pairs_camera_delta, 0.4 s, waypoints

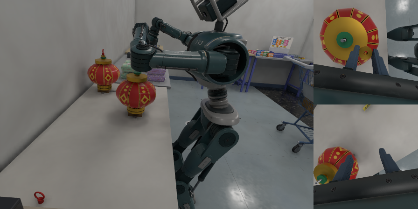R -75 -356 1286, -38 84 38, 44 -20 87, 60. L -65 -212 1043, 4 73 68, 94 20 -28, 29. Base. Camera 1319, 8 -91 -41

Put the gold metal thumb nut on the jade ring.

R: position x=+0 y=-1 z=+2 rotation rx=+0.0 ry=-0.5 rz=-0.2 | L: position x=-40 y=-38 z=+16 rotation rx=+0.1 ry=+1.4 rz=+1.1 grip=-13
